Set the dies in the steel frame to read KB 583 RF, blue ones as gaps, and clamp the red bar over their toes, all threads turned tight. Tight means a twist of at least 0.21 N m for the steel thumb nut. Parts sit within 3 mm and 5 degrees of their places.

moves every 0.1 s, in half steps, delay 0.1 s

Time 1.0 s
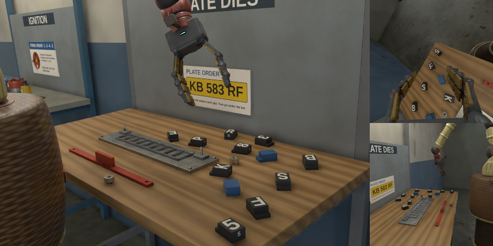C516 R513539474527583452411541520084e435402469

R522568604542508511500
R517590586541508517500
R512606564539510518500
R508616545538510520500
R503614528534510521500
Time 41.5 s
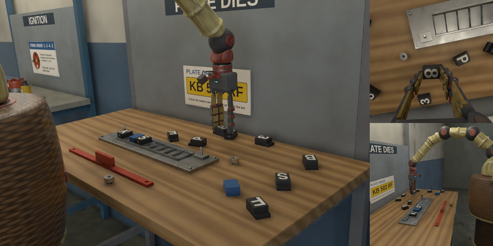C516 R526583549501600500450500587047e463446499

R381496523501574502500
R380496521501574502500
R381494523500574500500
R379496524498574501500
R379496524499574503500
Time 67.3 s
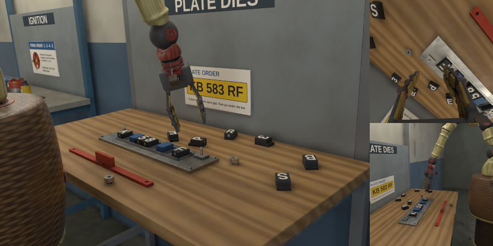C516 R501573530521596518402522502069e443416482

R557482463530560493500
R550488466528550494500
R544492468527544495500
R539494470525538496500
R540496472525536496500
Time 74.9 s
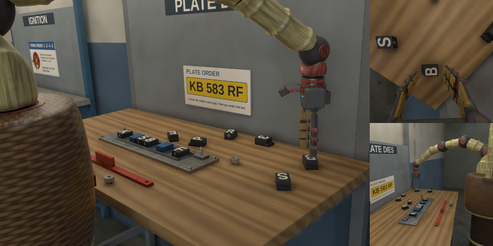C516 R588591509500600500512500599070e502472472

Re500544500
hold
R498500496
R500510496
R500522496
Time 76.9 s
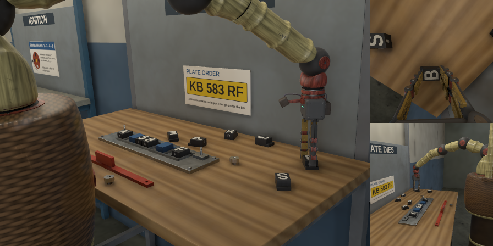C516 R589599509500600500513500599047e502480472

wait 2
R496468497502496499500
R491438500502492499500
R466414516502476499500
R428422534499458503500
R401446548498448501500
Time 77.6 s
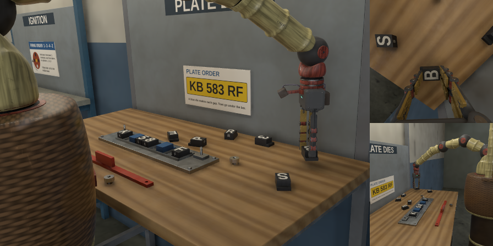C516 R586590510501600501505499600047e500470472

R391470556498448501500e453452534
R386492559501448502500e451468535
R386496559501446502500
R388494558501446502500
R385494557501448502500
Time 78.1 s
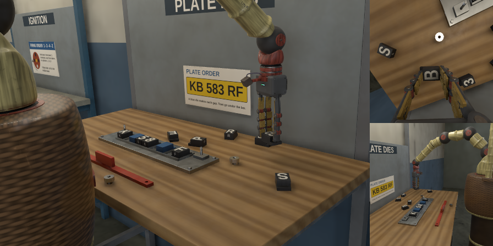C516 R560583524501600500460500592047e485452480

R385496557501448502500
R385496557501448502500
R388496558499448503500
R388494558501448502500
R387496556501446502500
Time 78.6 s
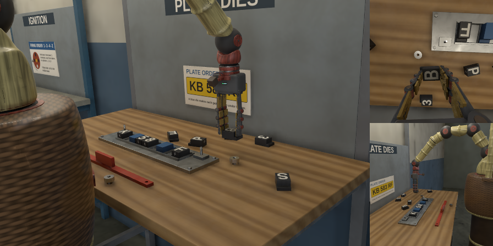C516 R531583540501600500423500564047e471443489

R387496556501446502500
R387496556501448502500
R388494558501448502500
R388496558501448502500
R388496558501448502500
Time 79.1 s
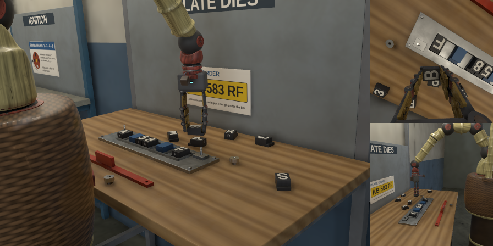C516 R505583554500600500404500527047e456438497

R388496558501448502500
R387496556501448502500
R387496556501448502500
R388494558501448502500
R388494558501448502500
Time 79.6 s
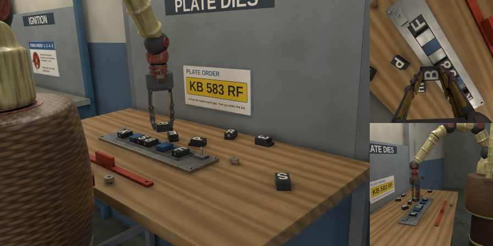C516 R474583571500600500403500476047e441437506

R391496556501448502500
R406502548503456501500
R423508539503464501500
R451516524501474502500
R474518511501482502500
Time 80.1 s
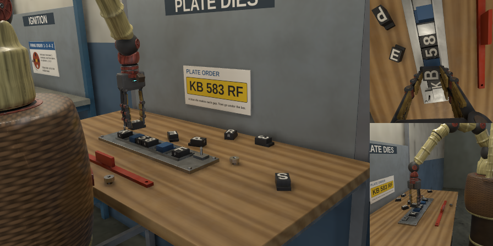C516 R448584584500600500421500439047e427439513

R492512502
hold
hold
hold
R498496496500498500500
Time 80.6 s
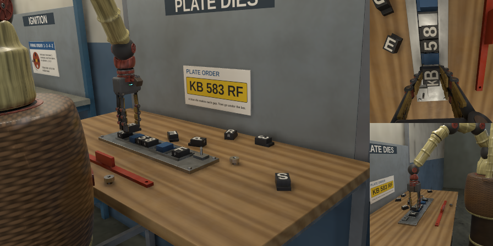C516 R445588586499600500426500433047e426442515

hold
hold
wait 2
R501496497
hold
R501496497
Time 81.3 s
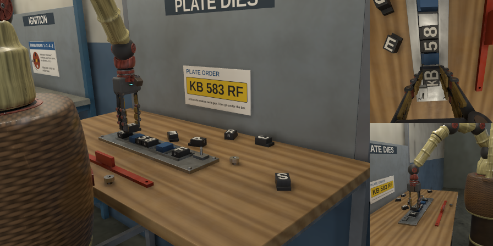C516 R445588586499600500426500432047e426442515

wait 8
R495500496
R490506494
R490514494
R493518495
R498516496
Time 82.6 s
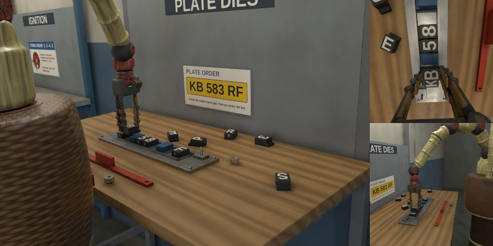C516 R444590586499600500426500432047e426443516

R499512498
R502508499
R502504499
R502504499
R499506498
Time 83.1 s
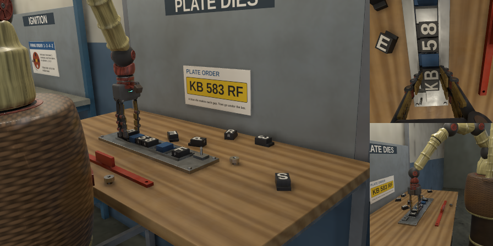C516 R444594586499600500426500432047e426446517

R499510498
R499508498
R499504498
hold
hold
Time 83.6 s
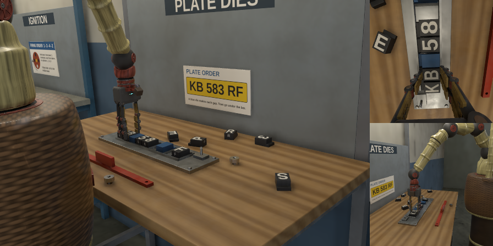C516 R444596586500600500426500432047e426448518

R498498496500502500512
hold
R499498498500500500500
hold
hold
R498496496
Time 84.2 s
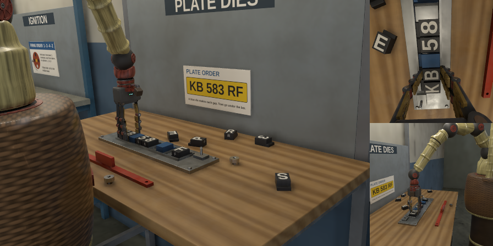C516 R444597586500600500426500433056e426448518

R500478496
R505450497500498500500
R535434497500494500511
R581446495500488500500
R620470495500486500500
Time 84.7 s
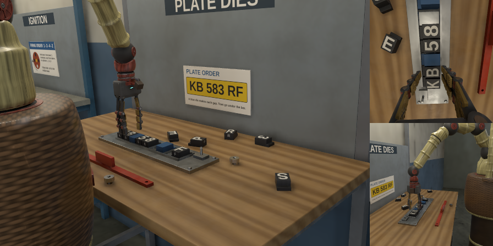C516 R447589586500600500427500431059e427443516

R635486498500484500500
R634496496500484500500
R632496497500484500500
R631496496499484498500
R631494496501484497500
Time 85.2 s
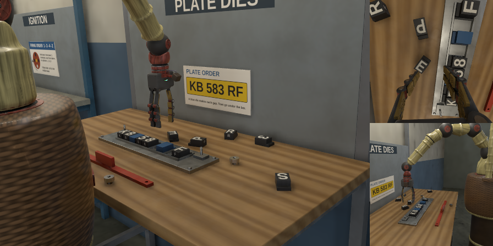C516 R480586586499600500438499422070e445447514

R633496495501484497500
R634496496502484499500
R634498496502484499500
R634498496501484497500
R622502496501486497500
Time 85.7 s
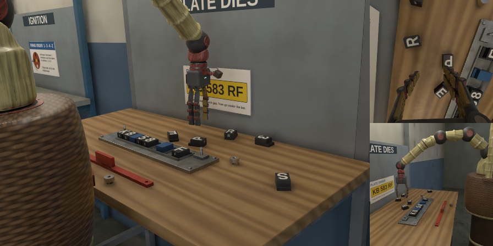C516 R514585585499600500449499414070e462459513

R601510498501488497500
R569518497502492499500
R538522498501494497500
R514518497503496496500
R503508496
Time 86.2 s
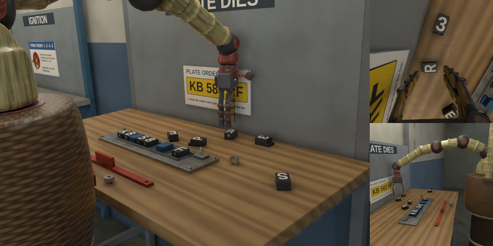C516 R538590585499600499458499409070e474477512

R498500496
hold
R496498497500500500500
R498496496
hold
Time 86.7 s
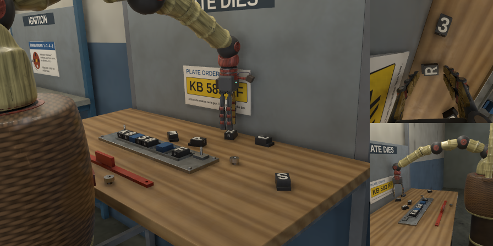C516 R538591585500600500459500409070e474478512

hold
hold
R497508495502500499500
R498522496504498498500
R497532495
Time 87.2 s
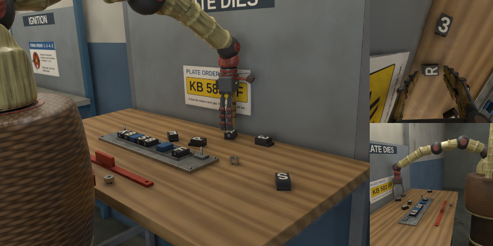C516 R538593585500600501459501409070e474478512

R499528498501500497488
R498518496
R498508496
R498498496
R497496495
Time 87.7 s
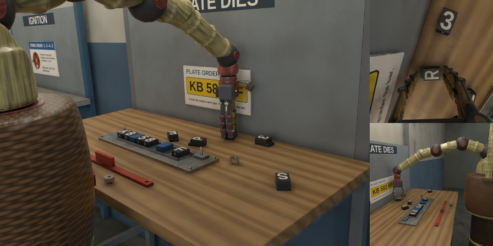C516 R539599585502600501459502409064e474483512

R497496495500500500478
hold
R498498496
Re499536498
hold
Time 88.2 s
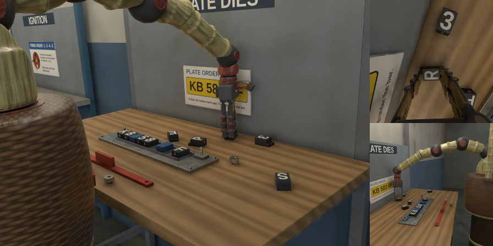C516 R539599585501600501459501409047e474484512

hold
hold
hold
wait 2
R497468495
R494440492500502500500
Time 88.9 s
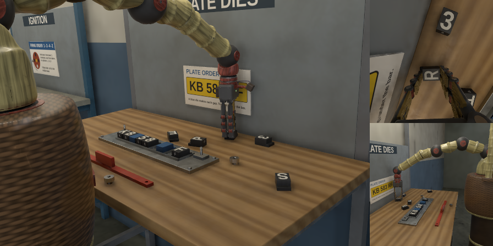C516 R539599585502600501459501409047e474484512

R475418479502508499500
R448424458501514502500
R426442438499516503500
R413464426498518501500
R406486421496520502500
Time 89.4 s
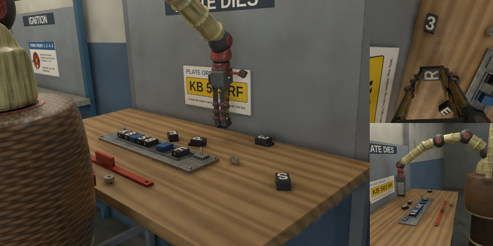C516 R530584578502600502452503412047e469460508

R403494420496520502500
R404496422497518504500
R403496420499518503500
R403496420498520501500
R402496419498520501500
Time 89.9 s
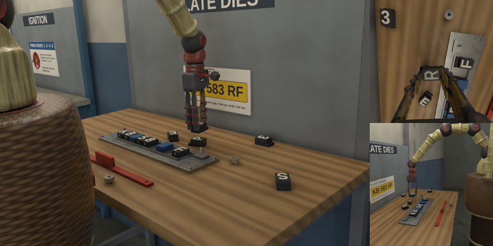C516 R506583559501600501438502421047e458440499

R412500429496516502500
R427506439497514504500
R453516459499510503500
R473522476498508501500
R490516490
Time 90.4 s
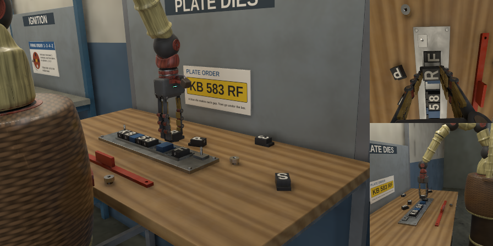C516 R486585543501600500428501431047e449431493

hold
hold
hold
R498496496
hold
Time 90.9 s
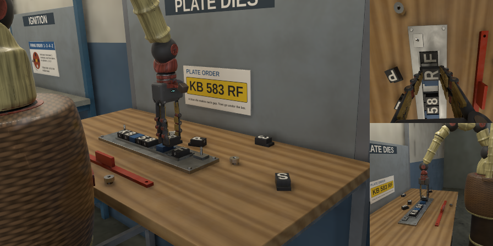C516 R485588542501600499426500432047e449432494

R499498498
R497498499
hold
hold
hold
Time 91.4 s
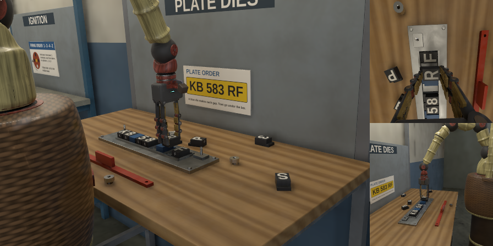C516 R484588542501600499426500432047e449432494

hold
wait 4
R502502495
R503508494
R502514495
R500516496
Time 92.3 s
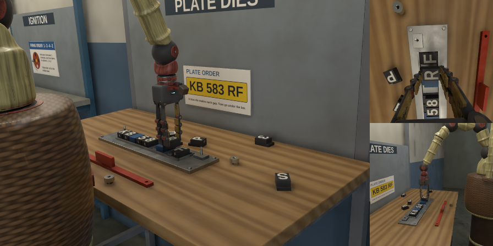C516 R485589542500600499426500432047e449433494

R498516496
R499512498
R500508500
R503504501
R502504499
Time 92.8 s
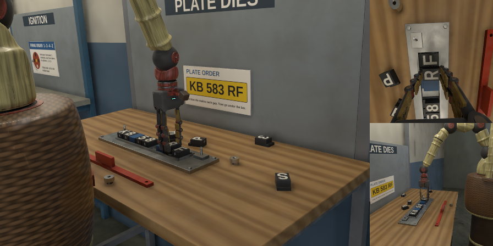C516 R485594541501600499426500432047e451437495

R502506499
R498510496
R499510498
hold
hold
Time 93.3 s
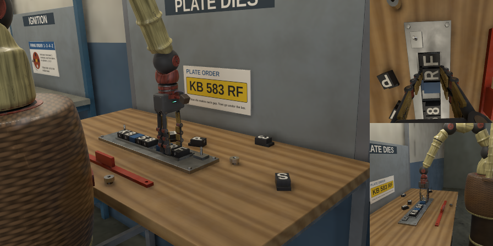C516 R485596542501600500426500432047e451439496

R499500498500500500512
hold
hold
hold
hold
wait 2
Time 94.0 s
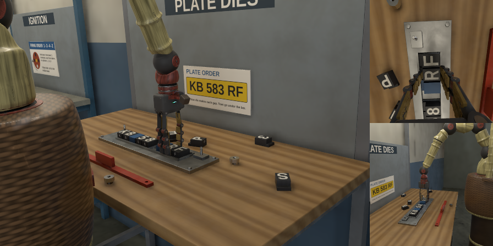C516 R485597542501600500426500432054e452439497

hold
R498492496500502500500
R499470498504506498500
R501442497509514495511
R506418499521536489500
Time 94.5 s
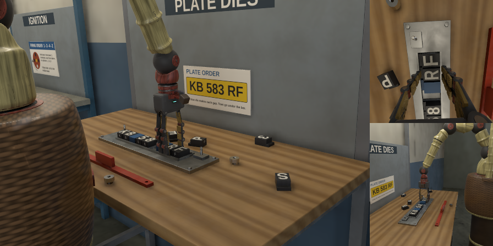C516 R485595542501600500425501434059e451437496

R512410498531558486500
R526412502539568484500
R542420507543568486500
R560434511544568490500
R575450512547566491500
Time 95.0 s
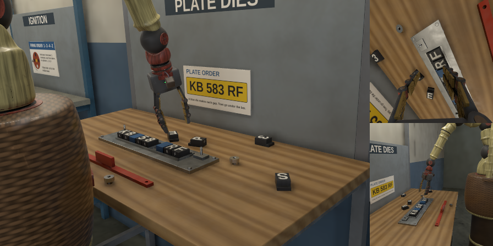C516 R491575543518596523405524478070e443421481

R581470511548562492500
R583482510549558494500
R585488511553554497500
R587492510555554498500
R580496509552548500500
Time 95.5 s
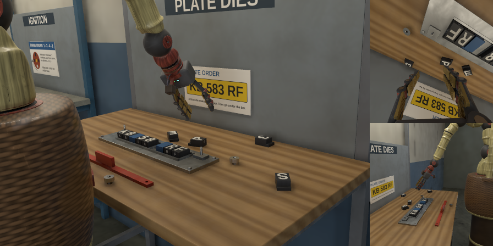C516 R511567547542579545412523540070e445423475

R567496507546540501500
R548496506534526500500
R530498502524516498500
R516496500512508498500
R505496497506504499500
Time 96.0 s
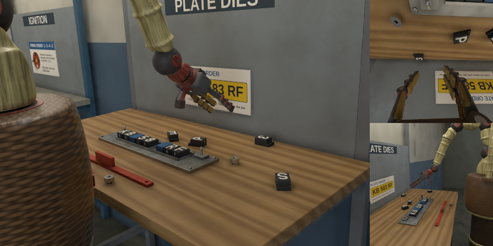C516 R527567549557561555429503570070e451432476

hold
hold
R499498498
hold
hold
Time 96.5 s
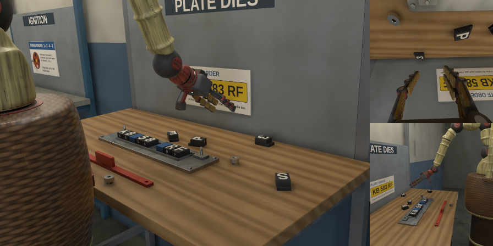C516 R528567549558559556430501572070e452433476

hold
B501497500
B506488500
B512474500
B517463500
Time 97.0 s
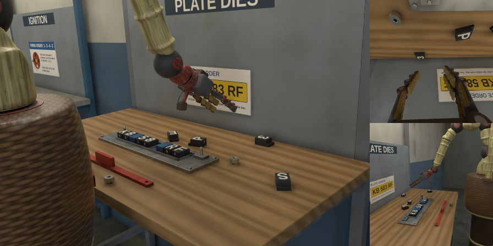C516 R529567548558559556430501572070e453433475

B518462500
B514470500
B507485499
hold
hold
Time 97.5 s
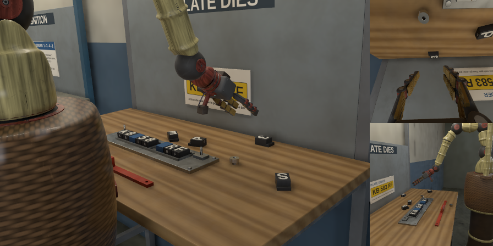C516 R543567535558559556430500571070e465433464

hold
hold
hold
hold
hold
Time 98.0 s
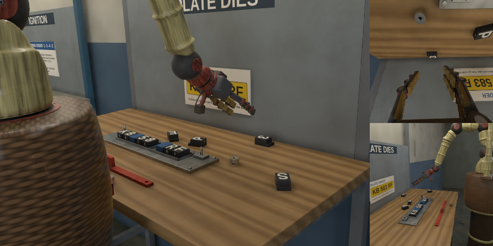C516 R541567536558559556430501572070e465433464

hold
R514496518491500509500
R534498534483500518500
R547496545480500522500
R540500540482500521500
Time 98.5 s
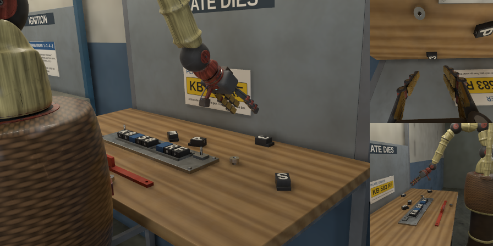C516 R544567540555565552430501572070e467432465

R534496538483500518500
R530492536483500518500
R527496529485500515500
R523500522488500511500
R517508518490500512500
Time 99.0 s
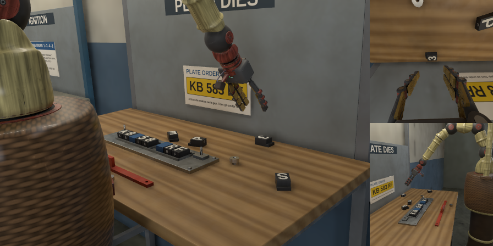C516 R554567550542581541430501572070e473434472

R518504520490500512500
R517506518490500510500
R517504518491500509500
R517508518491500509500
R524528524484500517500
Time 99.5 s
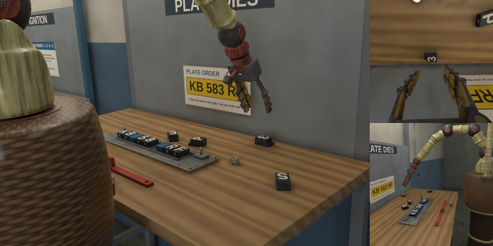C516 R559570556533589532430500571070e478439478

R527558529475500525500
R525576525470500529500
R516576517474500528500
R505560504480500522500
R495540496487500514500
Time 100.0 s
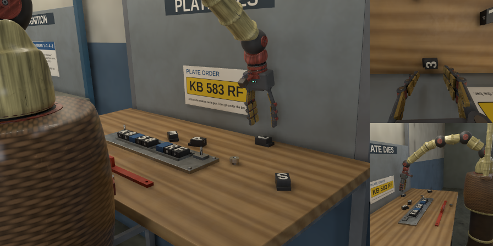C516 R565587563512599511430500571070e490462489

R494518492492500506500
R494504494
Re513518516
R499500498500500500500
hold
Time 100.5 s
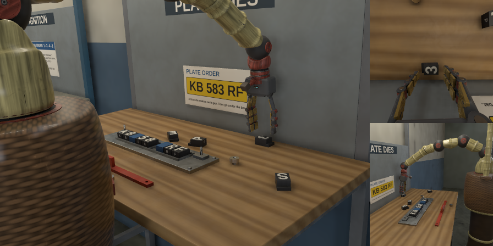C516 R564591562507600506430501571070e492472492

hold
hold
hold
hold
hold
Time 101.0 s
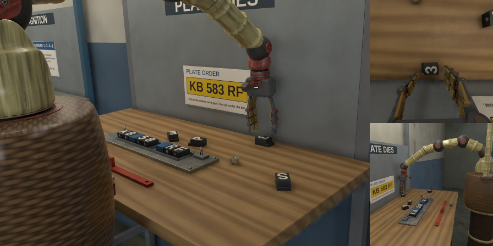C516 R565591562507600506430501571070e493472493

R497494495
hold
hold
hold
R497508495
R497520495
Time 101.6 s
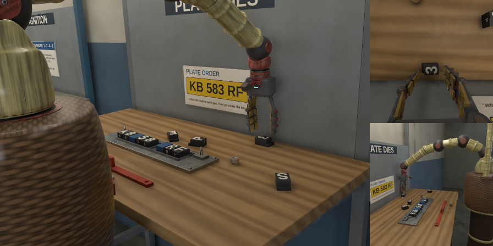C516 R565591562507600506430501571070e493472492

R497530495
R498528496500500500488
R497520495
R497508495500500500469
R498498496
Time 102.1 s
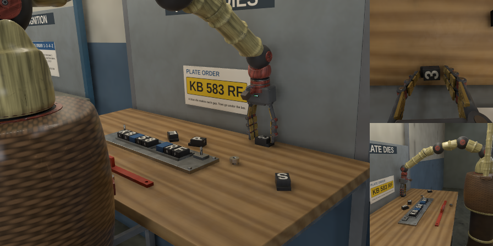C516 R565598562507600505430501571070e493477493

R498498496
hold
hold
hold
hold
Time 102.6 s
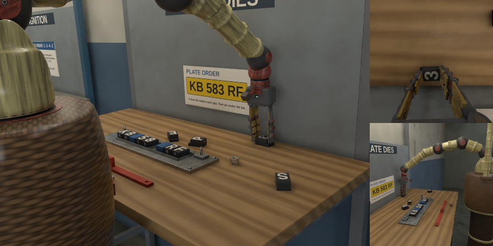C516 R565599562507600505430501571047e493478493

hold
hold
R496466497502498499500
R491438496500492500500
R464416496500476500500
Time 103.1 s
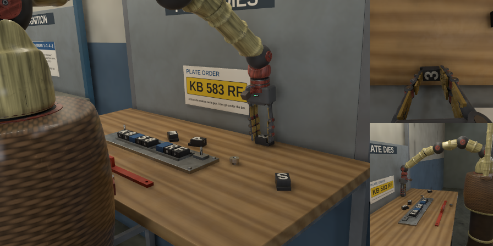C516 R564596562507600506429501571047e493477493

R426426489499458503500
R398448491498448501500
R383470490498446501500
R376492489496446502500
R379496490499446503500
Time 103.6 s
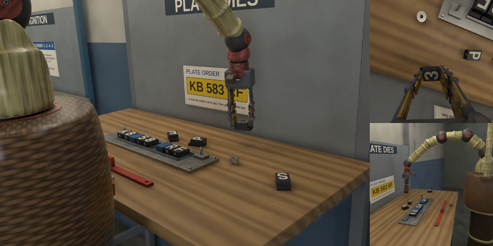C516 R546583560505600507410501543047e484454491

R379498490499446503500
R379496490499446503500
R378494488499446503500
R376494489499446503500
R378496488501446502500
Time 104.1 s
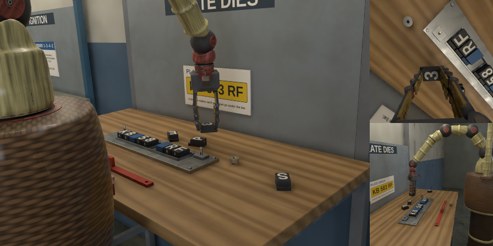C516 R515583559501600507400501496047e470441491

R379496490501446502500
R379496490499446503500
R382496491499446503500
R398502491502452504500
R418510491502462504500
